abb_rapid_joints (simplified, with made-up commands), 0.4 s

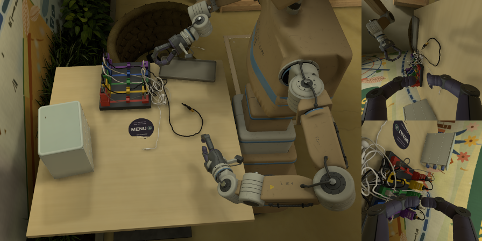R joints 52 26 -57 124 -38 -69 83, 490 -45 167, 82 40 -41, 33 27 91, 1, tips 0 -12 128, 0 6 127. L joints 81 96 -104 115 -19 44 50, 320 302 131, 27 -89 -37, -11 35 -93, 18, tips 0 18 130, 0 -17 131. Torso joints 396. Base. Camera 429 899 1124, -3 -57 -82, -100 4 1
T_ROB_R: MoveAbsJ [52.5,25.7,-57.3,123.6,-37.9,-69.2,82.8], v10, fine, tool0;
T_ROB_R: g_MoveTo 1.3;
T_ROB_R: Set_thumb [0.0,-11.7,127.9];
T_ROB_R: Set_index [0.0,6.2,126.9];
T_ROB_L: MoveAbsJ [80.9,95.5,-103.8,115.0,-18.9,44.0,50.4], v10, fine, tool0;
T_ROB_L: g_MoveTo 17.9;
T_ROB_L: Set_thumb [0.0,17.7,129.9];
T_ROB_L: Set_index [0.0,-16.9,130.8];
Set_torso [396.4];
Set_base [0.0,0.0,0.0];

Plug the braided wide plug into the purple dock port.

T_ROB_R: MoveAbsJ [60.5,25.6,-62.6,123.9,-50.5,-57.7,72.9], v150, fine, tool0;
T_ROB_R: g_MoveTo 12.4;
T_ROB_R: Set_thumb [0.0,-14.8,130.5];
T_ROB_R: Set_index [0.0,14.3,130.9];
T_ROB_L: MoveAbsJ [81.1,95.7,-103.5,115.3,-19.3,43.8,50.5], v10, fine, tool0;
T_ROB_L: g_MoveTo 18.1;
T_ROB_L: Set_thumb [0.0,18.3,129.8];
T_ROB_L: Set_index [0.0,-17.2,130.1];
Set_torso [395.4];
